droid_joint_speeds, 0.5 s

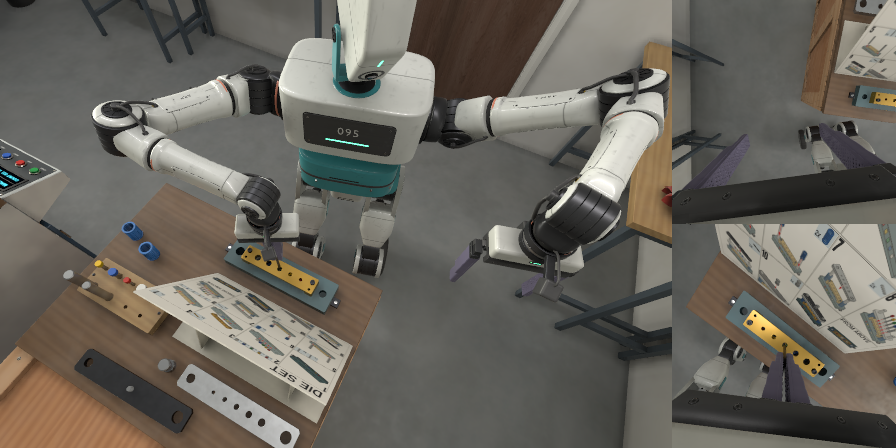R joints 108 37 -100 118 -77 84 65, 374 -125 133, 0 0 -100, 24 -97 0, 5. L joints -21 131 37 99 -51 92 -150, 407 330 298, 0 0 -100, 0 -100 0, 128. Torso joints 285. Base. Camera 678 58 910, -47 -6 -88, -19 98 4

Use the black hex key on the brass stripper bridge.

[-0.03, 0.00, -0.02, 0.00, -0.04, -0.02, 0.00, 1.00, 0.00, 0.00, 0.00, 0.00, 0.00, 0.00, 0.00, 0.00, 0.000, 0.000, 0.000, 0.000]
